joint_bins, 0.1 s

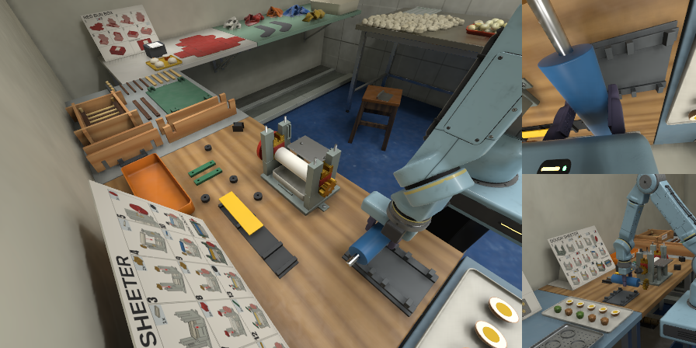R joints 2 33 -2 126 -2 24 -13, 464 -27 70, 0 0 -100, 2 100 0, 43. Torso joints 540. Base. Camera 816 19 539, -41 -59 -70, -78 62 -6

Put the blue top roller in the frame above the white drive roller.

127 119 121 125 128 143 135 120 128 128 128 128
